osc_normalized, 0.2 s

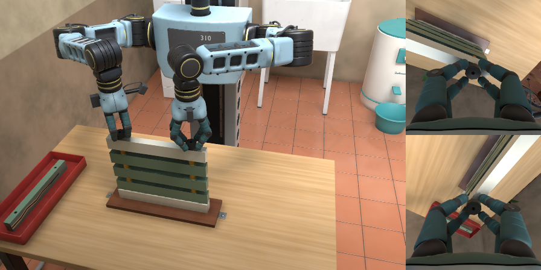R 523 -101 264, 0 0 -100, 80 60 0, 16, tips 19 -16 131, 19 16 131, -19 17 131, -19 -16 131. L 523 99 264, 0 0 -100, -38 93 0, 16, tips 19 16 131, 19 -16 131, -19 -17 131, -19 16 131. Base. Camera 1229 345 839, -77 -23 -60, -26 96 -4

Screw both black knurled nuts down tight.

[0.001, -0.001, -0.002, -0.014, -0.001, 0.002, 0.89, 0.000, 0.016, 0.000, 0.000, -0.016, 0.000, 0.000, -0.018, 0.000, 0.000, 0.015, 0.000, 0.002, -0.002, -0.002, -0.007, 0.000, 0.001, 0.89, 0.000, -0.015, 0.000, 0.000, 0.016, 0.000, 0.000, 0.016, 0.000, 0.000, -0.016, 0.000, 0.000, 0.000, 0.000]
